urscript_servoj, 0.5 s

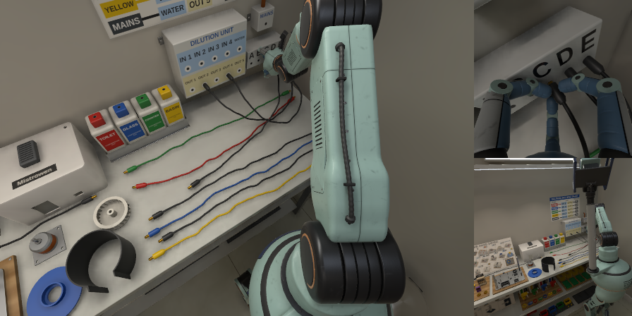R joints 32 49 90 -27 -28 159, 669 -368 123, 83 -29 -47, -55 -52 -65, 16, tips 0 -11 127, 17 8 132, -16 8 132. Torso joints 307. Base. Head -32 58. Camera 28 173 695, 45 -28 -85, -53 -85 0
servoj([0.5552, 0.8501, 1.5761, -0.4771, -0.4889, 2.7724])
rq_move(227)
set_thumb([0.000, -0.011, 0.127])
set_index([0.017, 0.008, 0.132])
set_middle([-0.016, 0.008, 0.132])
set_torso([0.307])
set_base([0.000, 0.000, 0.0000])
set_head([-0.5567, 1.0114])

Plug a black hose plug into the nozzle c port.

servoj([0.5847, 0.8773, 1.6168, -0.4867, -0.6698, 2.7158])
rq_move(219)
set_thumb([0.000, -0.016, 0.130])
set_index([0.018, 0.008, 0.132])
set_middle([-0.016, 0.009, 0.132])
